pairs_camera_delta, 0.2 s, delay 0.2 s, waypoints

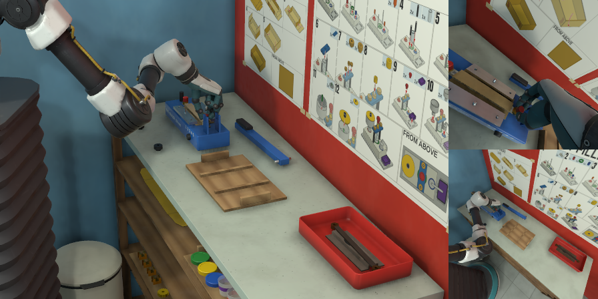R -51 -102 2059, 0 90 44, 92 -17 35, 8, tips 14 33 125, 24 56 126, 6 56 125, -10 43 56, -22 41 51. Base. Camera 859, 0 -91 -42

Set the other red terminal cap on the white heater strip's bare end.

position x=+1 y=+5 z=+3 grip=-8 thumb thumb_x=+2 thumb_y=+12 thumb_z=-3 index index_x=-2 index_y=-7 index_z=-2 middle middle_x=+1 middle_y=-3 middle_z=-2 ring ring_x=+0 ring_y=+0 ring_z=+0 little little_x=+0 little_y=+0 little_z=+0 | base forward=+0 left=+0 turn_left=+0.0
